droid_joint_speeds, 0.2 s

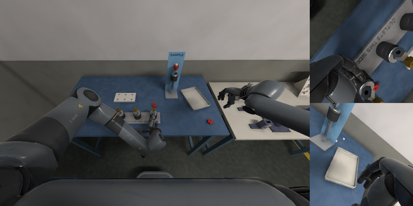R joints -19 94 -2 124 55 -42 47, 501 -400 223, 0 1 -100, 100 0 0, 43, tips 16 17 123, 26 77 124, 6 76 124, -13 40 67. L joints 71 24 -124 107 7 -87 -54, 479 15 90, 100 -8 0, -1 -21 98, 39, tips 17 -19 124, 26 -75 125, 6 -75 124, -13 -41 67. Torso joints 798. Base. Head 0 52. Camera 125 0 696, 62 0 -79, 0 -100 0

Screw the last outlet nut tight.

[-0.02, 0.00, 0.02, 0.00, 0.00, 0.00, 0.00, 0.55, 0.000, 0.000, 0.000, 0.000, 0.000, 0.000, 0.000, 0.000, 0.000, 0.000, 0.000, 0.000, 0.02, 0.00, 0.03, -0.09, 0.03, 0.10, -0.04, 0.59, 0.000, 0.000, 0.000, 0.000, 0.000, 0.000, 0.000, 0.000, 0.000, 0.000, 0.000, 0.000, 0.000, 0.000, 0.000, 0.00, 0.00, 0.00]
